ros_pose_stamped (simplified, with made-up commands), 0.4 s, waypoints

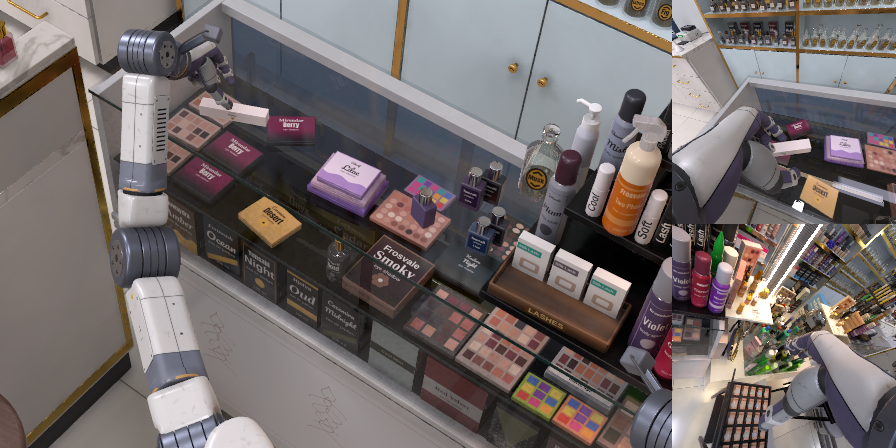R 583 -140 250, 0 0 -100, 100 0 0, 96, tips 15 -12 123, 21 106 124, 4 106 125, -13 107 122, -28 104 102. L 283 815 92, 46 -20 -87, -34 -94 3, 28, tips 15 -17 124, 15 -76 125, 7 -44 74, -10 -40 66, -22 -39 60. Base. Camera -36 -516 1350, 24 60 -76, 94 -33 4
right_pose: {position: {x: 0.5828, y: -0.1398, z: 0.2500}, orientation: {x: -0.707, y: -0.707, z: 0.000, w: 0.000}}
right_gripper: {position: 0.0960}
right_thumb: {thumb_x: 0.0149, thumb_y: -0.0120, thumb_z: 0.1231}
right_index: {index_x: 0.0211, index_y: 0.1056, index_z: 0.1242}
right_middle: {middle_x: 0.0039, middle_y: 0.1063, middle_z: 0.1253}
right_ring: {ring_x: -0.0125, ring_y: 0.1067, ring_z: 0.1216}
right_little: {little_x: -0.0281, little_y: 0.1044, little_z: 0.1022}
left_pose: {position: {x: 0.2828, y: 0.8151, z: 0.0918}, orientation: {x: 0.952, y: -0.164, z: 0.250, w: 0.061}}
left_gripper: {position: 0.0278}
left_thumb: {thumb_x: 0.0148, thumb_y: -0.0171, thumb_z: 0.1240}
left_index: {index_x: 0.0148, index_y: -0.0761, index_z: 0.1254}
left_middle: {middle_x: 0.0065, middle_y: -0.0435, middle_z: 0.0744}
left_ring: {ring_x: -0.0100, ring_y: -0.0400, ring_z: 0.0662}
left_little: {little_x: -0.0216, little_y: -0.0392, little_z: 0.0598}
base: {forward: 0.0000, left: 0.0000, turn_left: 0.000}

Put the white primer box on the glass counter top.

right_pose: {position: {x: 0.5829, y: -0.1395, z: 0.2500}, orientation: {x: -0.707, y: -0.707, z: 0.000, w: 0.000}}
left_pose: {position: {x: 0.2769, y: 0.7980, z: 0.1092}, orientation: {x: 0.952, y: -0.165, z: 0.250, w: 0.063}}
left_thumb: {thumb_x: 0.0147, thumb_y: -0.0170, thumb_z: 0.1240}
left_index: {index_x: 0.0147, index_y: -0.0760, index_z: 0.1255}
left_middle: {middle_x: 0.0066, middle_y: -0.0436, middle_z: 0.0737}
left_ring: {ring_x: -0.0101, ring_y: -0.0401, ring_z: 0.0657}
left_little: {little_x: -0.0212, little_y: -0.0393, little_z: 0.0591}
base: {forward: -0.0001, left: -0.0002, turn_left: 0.000}
